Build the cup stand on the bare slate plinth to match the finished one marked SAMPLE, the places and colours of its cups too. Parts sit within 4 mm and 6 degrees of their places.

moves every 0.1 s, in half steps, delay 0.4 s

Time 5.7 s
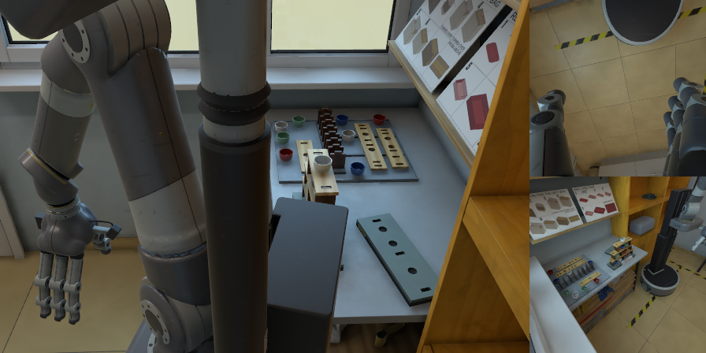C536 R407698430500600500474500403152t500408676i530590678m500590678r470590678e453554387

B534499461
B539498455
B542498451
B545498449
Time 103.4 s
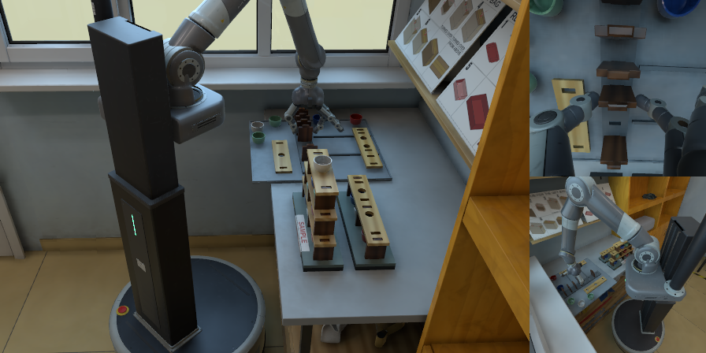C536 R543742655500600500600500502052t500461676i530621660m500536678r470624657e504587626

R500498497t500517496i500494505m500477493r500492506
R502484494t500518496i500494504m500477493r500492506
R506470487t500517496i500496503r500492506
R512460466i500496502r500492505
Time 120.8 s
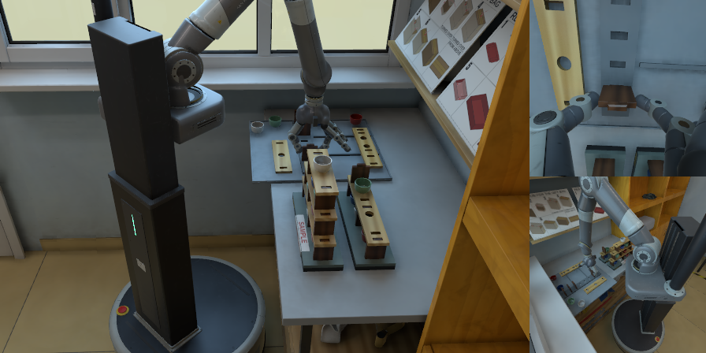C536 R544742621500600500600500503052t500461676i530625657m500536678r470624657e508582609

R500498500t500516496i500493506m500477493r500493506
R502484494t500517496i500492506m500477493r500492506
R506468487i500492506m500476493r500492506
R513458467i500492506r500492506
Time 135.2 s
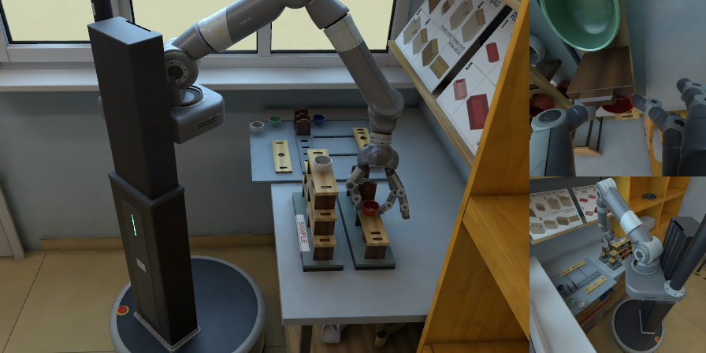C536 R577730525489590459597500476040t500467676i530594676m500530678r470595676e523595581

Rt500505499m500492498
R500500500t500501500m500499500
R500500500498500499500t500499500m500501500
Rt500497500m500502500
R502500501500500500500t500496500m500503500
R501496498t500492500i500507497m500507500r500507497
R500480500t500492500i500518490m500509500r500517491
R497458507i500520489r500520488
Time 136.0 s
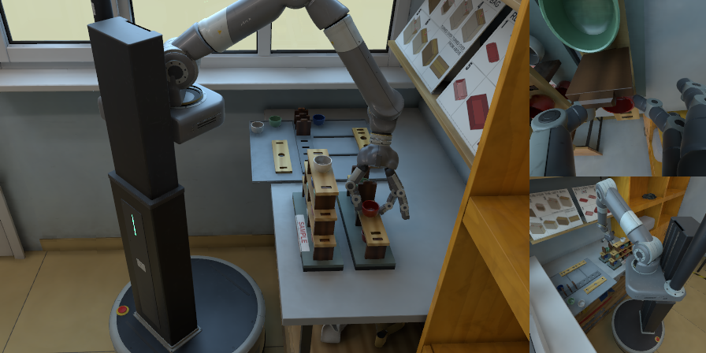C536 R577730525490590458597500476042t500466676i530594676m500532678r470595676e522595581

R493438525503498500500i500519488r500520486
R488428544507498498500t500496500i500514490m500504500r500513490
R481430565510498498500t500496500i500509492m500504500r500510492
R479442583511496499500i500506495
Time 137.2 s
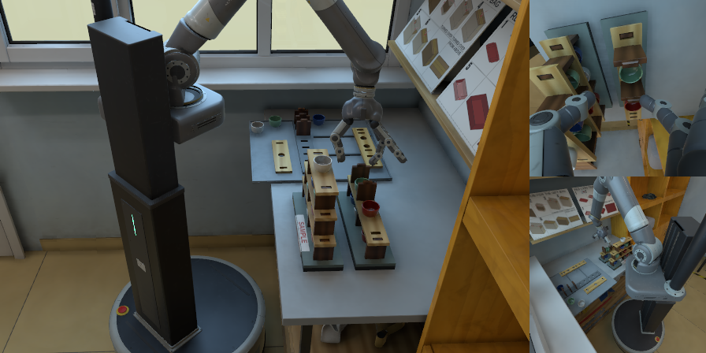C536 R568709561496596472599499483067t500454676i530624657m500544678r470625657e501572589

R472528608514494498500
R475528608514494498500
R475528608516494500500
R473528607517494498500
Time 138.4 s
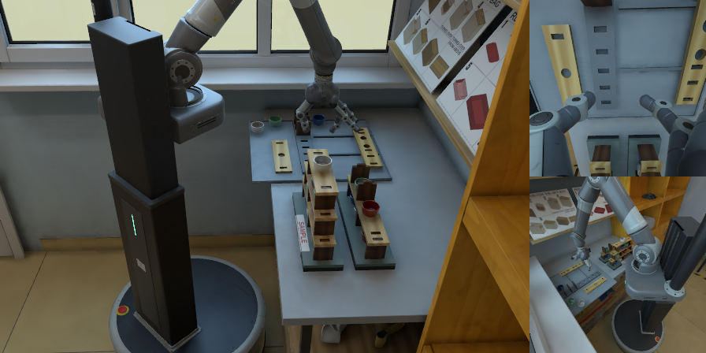C536 R550727634500600505600500497067t500454676i530625657m500544678r470625657e502576605

R486514566511496499500e518520507
R489510545507498501500e515514504
R494506523
hold
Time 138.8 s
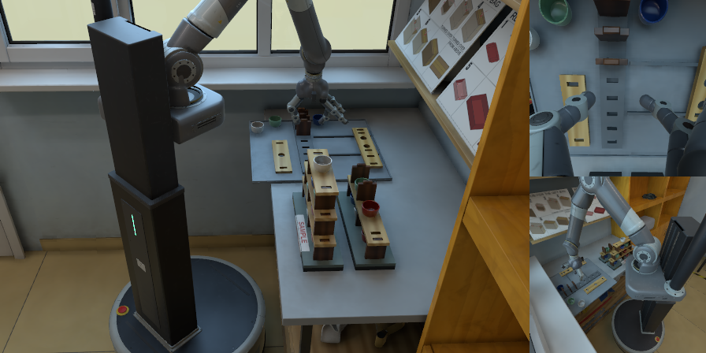C536 R544732657500599516600500501067t500454676i530625657m500544678r470625657e506581611

hold
hold
R502512501501500498500
R502524501503498500500t500504500m500496500
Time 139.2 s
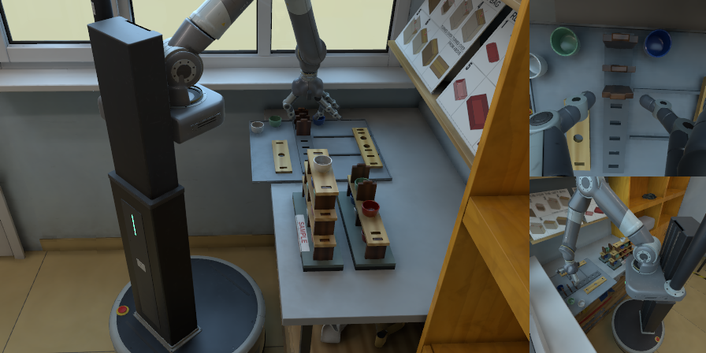C536 R542734666499598520600500503067t500454676i530625657m500544678r470625657e507583612

R500530500t500505500m500495500
R500528500
R500522500t500505500m500495500
R500516500t500505500m500495500
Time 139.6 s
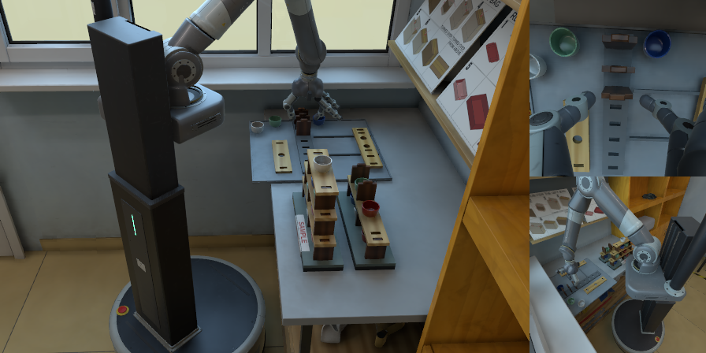C536 R542736666500598521600500503067t500454676i530625657m500544678r470625657e509585612

Rt500505500m500495500
R500502500t500505500m500495500
Rt500499500m500495500
Rt500503499i500499501m500495499
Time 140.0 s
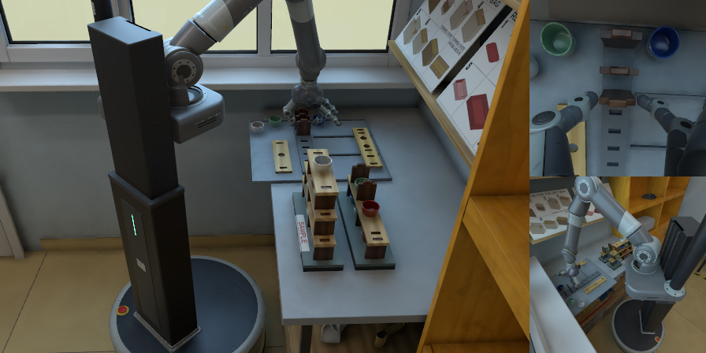C536 R542741666499598521600500504057t500459676i530625657m500539678r470625657e512588613

Rt500509498i500495504m500486496r500496503
Rt500516496i500493506m500478493r500492507
R500498500t500517496i500493506m500478493r500492507
R502486494t500517496i500492506m500477494r500492506
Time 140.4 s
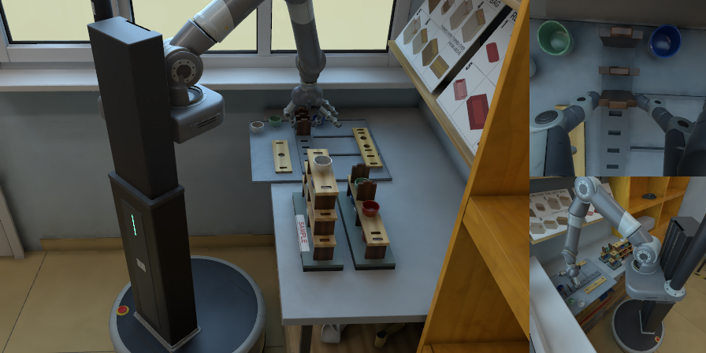C536 R542742666499598521600500504051t500461676i530625657m500535678r470625657e512588613

R503472484i500492506r500492506
R506462464i500492506r500492505
R511458442i500492505r500492505
R517450421i500492505m500476493r500492505
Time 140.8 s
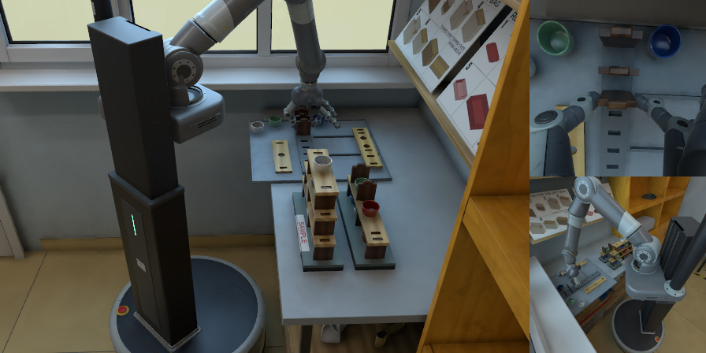C536 R542742666499598521600500504048t500462675i530618662m500534677r470618663e512587613

R520442408i500492505r500492505
R520440401i500492504r500493504
R520442401
R520446398
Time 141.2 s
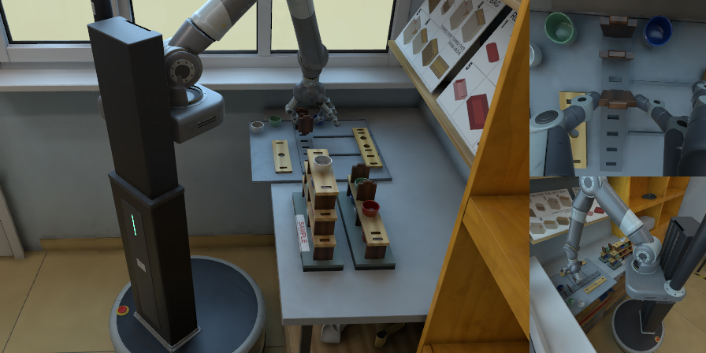C536 R544733656500598521600500503048t500463675i530608669m500534678r470608670e508580602

R521450397i500495502r500497501
R523454395
R522458392
R524462391499502502500i500498501r500496501
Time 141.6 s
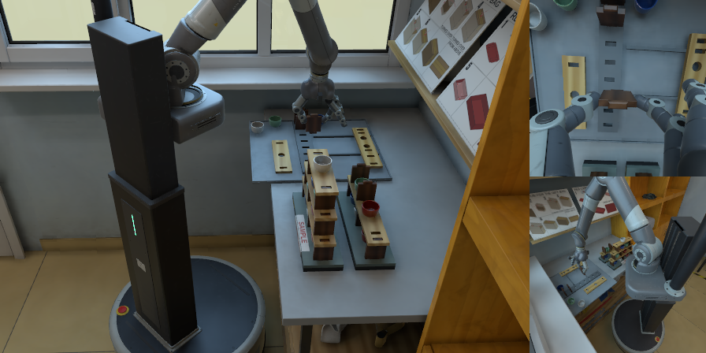C536 R549720634500598522600499503048t500463675i530599674m500534678r470600674e500571585

R524466391
R524470391
R523472388e484500453
R523478385
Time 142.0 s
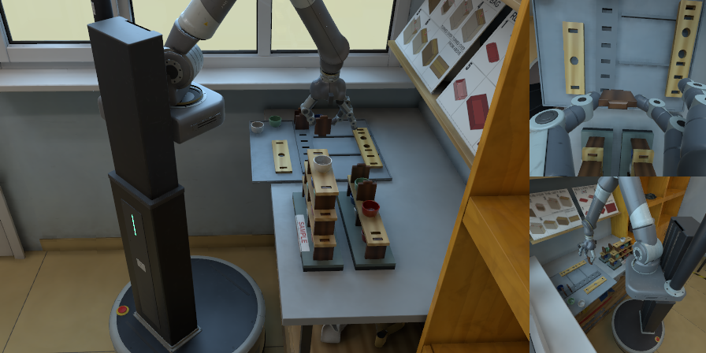C536 R554709610500598522600499503048t500463675i530595676m500534678r470598675e492567573

R525482386
R525482389
R523482388
R523484385
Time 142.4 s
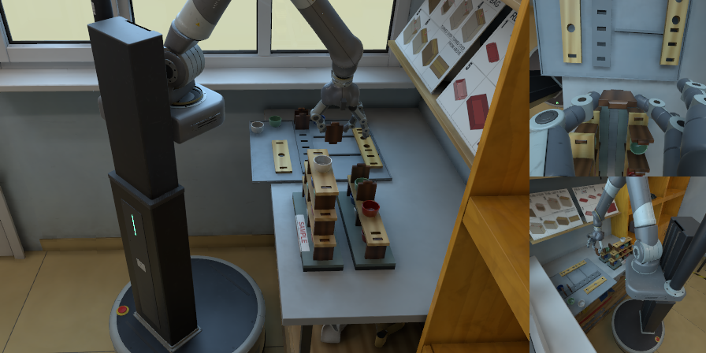C536 R559703585500598521600499503048t500463675i530595676m500534678r470594676e489566563

R523484385
R523488385
R525494386
R525508386e518540445
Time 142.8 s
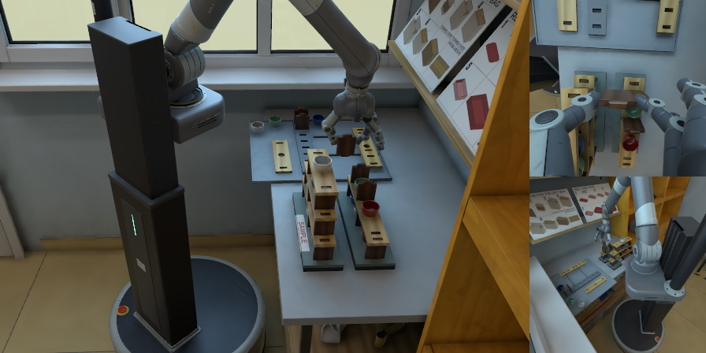C536 R565699560500598522600500503048t500463675i530594676m500534678r470594676e489569554

R525520389
R522538392
R521554404
R517566421498502499500
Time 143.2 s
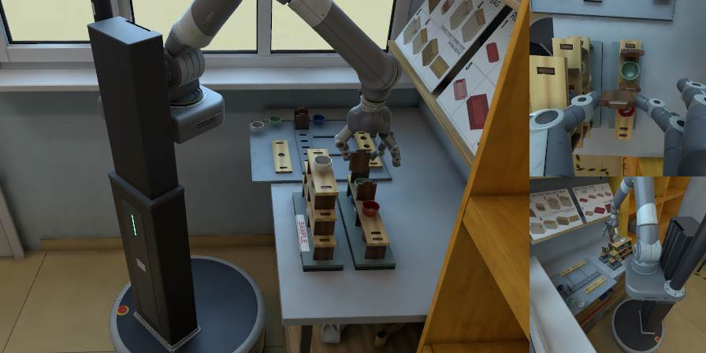C536 R570697534499598522600500503048t500463675i530594676m500534678r470594676e493577543

R512568440
R509560461
R506544477
R503522490
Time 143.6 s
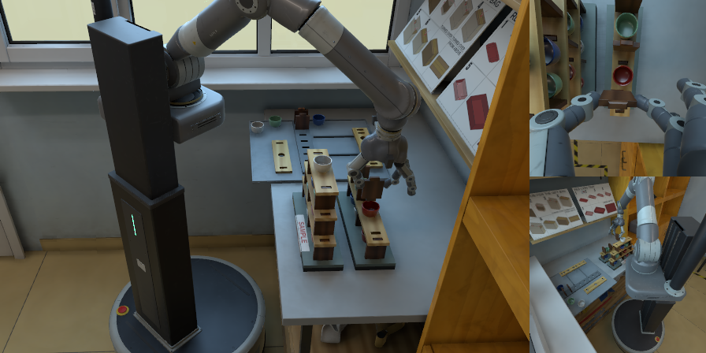C536 R575706511499598522600500503048t500463675i530594676m500534678r470594676e500591532

hold
hold
hold
hold
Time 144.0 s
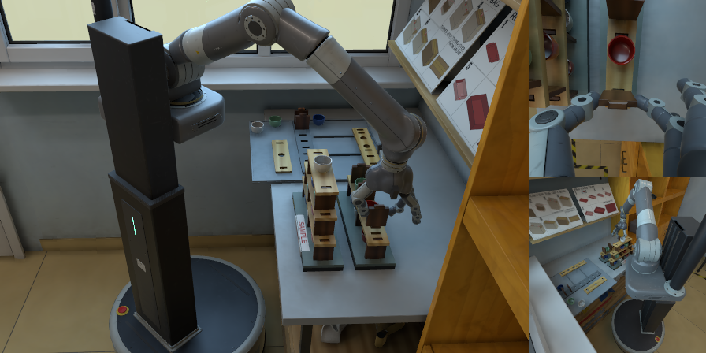C536 R577718503499598522600500502048t500463675i530594676m500534678r470594676e503599528

hold
R500500503
hold
hold
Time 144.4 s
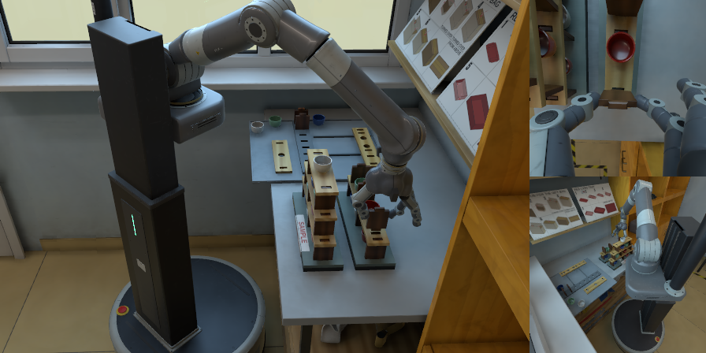C536 R577718503500598521600500502048t500463675i530594676m500534678r470594676e503599528

hold
R500502500
R502506501
R504508501
R503510500
R500510500
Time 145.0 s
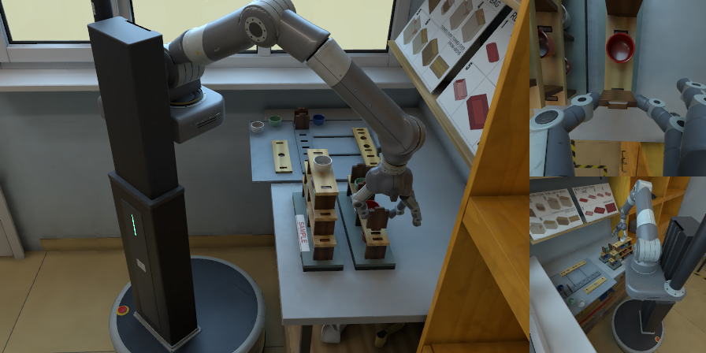C536 R577719503500598521600500502048t500463675i530594676m500534678r470594676e503599528

R499510502
R499510502
R499510502
R500510500
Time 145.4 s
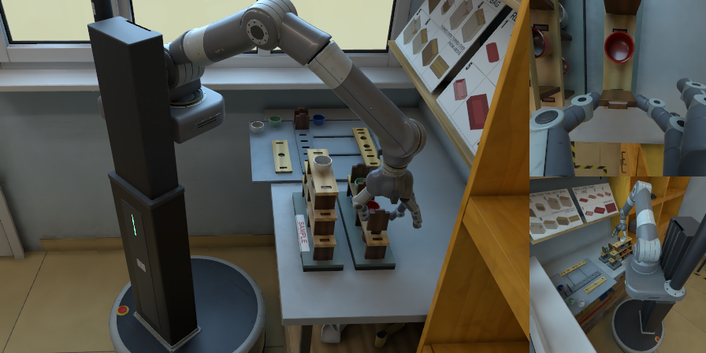C536 R578721503500598521600500502048t500463675i530594676m500534678r470594676e504600527

R500506500
R500502500
hold
hold
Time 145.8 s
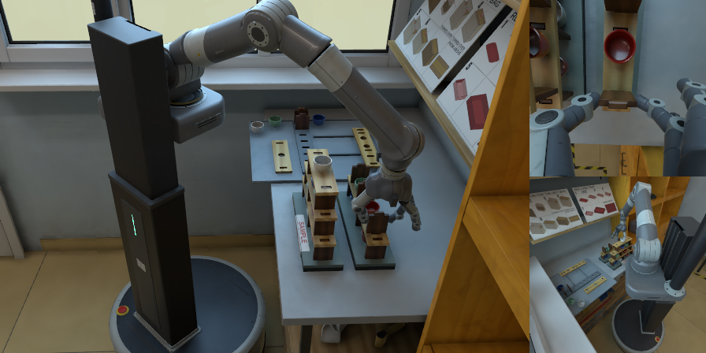C536 R577723503500598521600500502048t500463675i530594676m500534678r470594676e504601527

Rt500508498m500488497
R500500500t500499500m500499500
Rt500498500m500501500
R500496500t500497500m500502500
R500480503t500497500m500504500
R501462511501500498500t500492500i500509496m500509500r500509496
R504450534507504495500i500519490r500519490
R506448559510508490500t500501500i500520489m500500501r500518490
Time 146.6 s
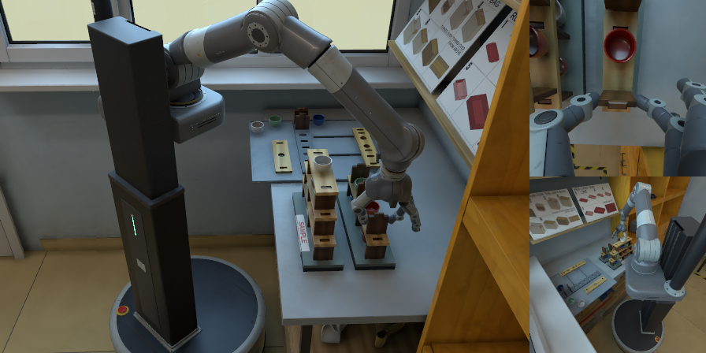C536 R577723503500598521600500502052t500461676i530594676m500536678r470594676e504601527

R509452584513518487500t500503500i500516489m500497500r500516490
R511458604513530487500i500510492r500513490e460440524
R514468611511542486500i500508493r500511492
R515480609508552486500i500508494m500499500r500508494
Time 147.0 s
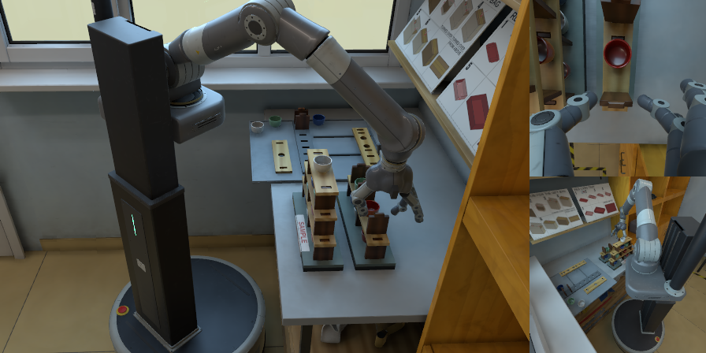C536 R578715509503597524600496500066t500455676i530607671m500543678r470606670e500593530

R513490602506556489500
R510498596502556491500r500501499
R508504586499554494500
R510508577498552496500
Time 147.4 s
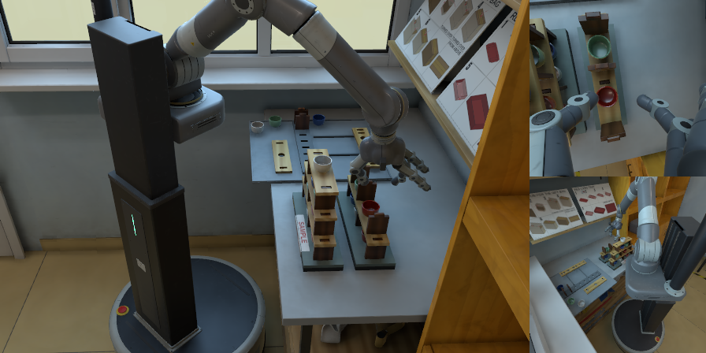C536 R582706531521594528595487473059t500458676i530620660m500540678r470622659e492580538

R508508563498544496500r500502498
R507506549498536499500
R505504542497532500500
R506504541497530500500
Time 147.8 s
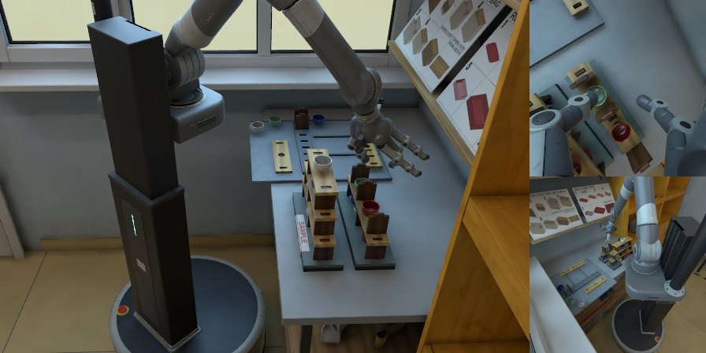C536 R584706552536592517574483435058t500458676i530624657m500539678r470623659e492571555

R506506541499528502500r500503497
R507506536499526502500
R506506533497526500500
R505504535497526500500
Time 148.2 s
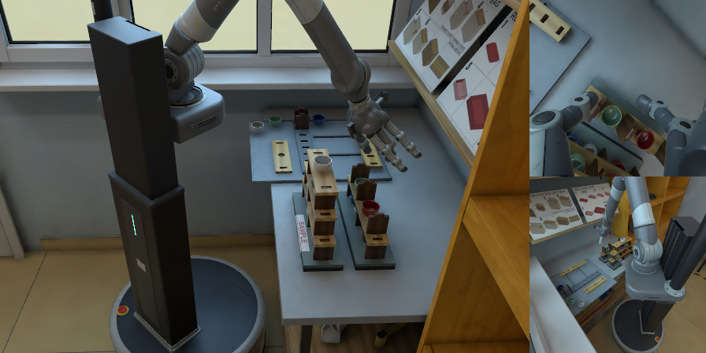C536 R586708562540592505553482417058t500458676i530624657m500539678r470622659e495569571

R504504537499528502500
R505506535499528502500
R506506533497528503500
R505506535497528503500
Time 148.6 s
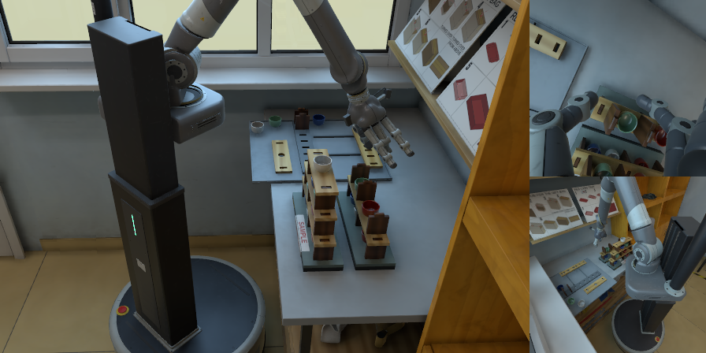C536 R587709570539592496534481408058t500458676i530624657m500539678r470622659e498569588

R507506542499532504500e501532591
R509506546499538504500e500540595
R510508552499544504500e500550602
R511510560501550506500e500560605
